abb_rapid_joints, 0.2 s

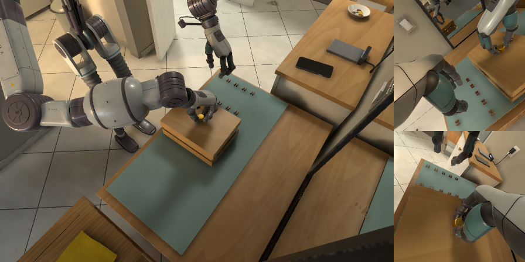R joints 60 33 -52 93 67 -69 -26, 711 -59 133, 4 -7 -100, 37 93 -5, 12, tips 22 39 153, 34 76 155, 9 68 154. L joints 74 53 -76 120 39 -70 60, 637 146 183, 0 0 -100, -99 17 0, 43, tips 22 -26 154, 30 -89 155, 6 -90 155. Torso joints 544. Camera 1025 -485 899, -32 41 -85, 79 61 -1
T_ROB_R: MoveAbsJ [60.5,32.9,-52.3,93.2,66.8,-68.7,-25.7], vmax, fine, tool0;
T_ROB_R: g_MoveTo 12.4;
T_ROB_R: Set_thumb [21.8,39.1,152.9];
T_ROB_R: Set_index [34.4,75.8,155.4];
T_ROB_R: Set_middle [8.8,68.0,153.8];
T_ROB_L: MoveAbsJ [73.9,52.7,-75.7,119.7,39.5,-70.3,60.2], vmax, fine, tool0;
T_ROB_L: g_MoveTo 42.7;
T_ROB_L: Set_thumb [21.6,-26.4,153.6];
T_ROB_L: Set_index [30.1,-89.3,155.1];
T_ROB_L: Set_middle [5.6,-89.8,155.0];
Set_torso [543.9];

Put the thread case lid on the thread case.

T_ROB_R: MoveAbsJ [60.1,33.0,-52.3,93.1,66.6,-68.3,-25.9], vmax, fine, tool0;
T_ROB_R: g_MoveTo 0.0;
T_ROB_R: Set_thumb [25.2,66.7,142.3];
T_ROB_R: Set_index [30.0,53.1,146.5];
T_ROB_R: Set_middle [8.9,63.8,152.1];
T_ROB_L: g_MoveTo 42.5;
T_ROB_L: Set_thumb [20.9,-26.1,153.6];
